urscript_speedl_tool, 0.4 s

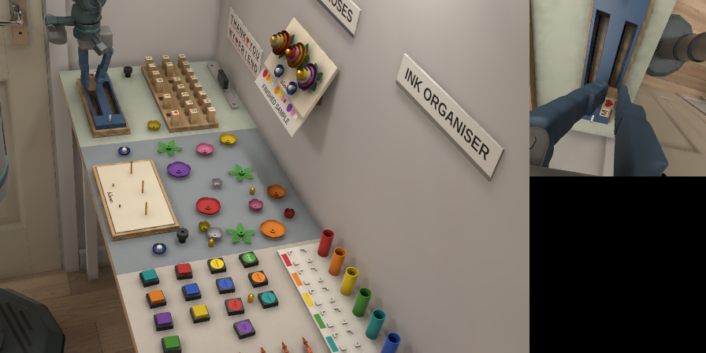R -340 961 1543, -1 100 0, -93 -1 -37, 17. Base. Camera 1886, 8 62 78, 99 -13 0

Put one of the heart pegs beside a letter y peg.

speedl(in_tool([0.000, 0.000, 0.006, 0.00, 0.00, 0.00]), a=5)
rq_move(255)
set_base([0.000, 0.000, 0.000])
